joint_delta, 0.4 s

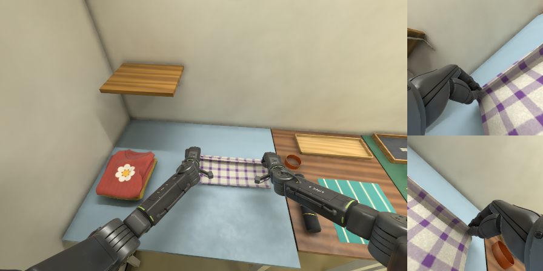R joints 45 36 -81 70 -24 -33 102, 635 -217 38, 43 1 -90, 90 2 43, 0, tips 12 32 106, 18 42 105, 3 40 106, -10 38 102, -24 40 92. L joints 25 6 -38 64 -34 -35 64, 637 82 37, 43 1 -90, -90 -2 -43, 0, tips 13 -35 104, 18 -42 106, 4 -40 105, -11 -38 102, -23 -40 92. Torso joints 835. Base. Camera 135 6 706, 69 6 -72, 9 -100 0

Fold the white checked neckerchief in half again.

R515491467481528505502500t503523491i499487494m500495497r500500500l500500500 L509494498471522505490500t507462474i496525486m500512493l500500500 B500500500
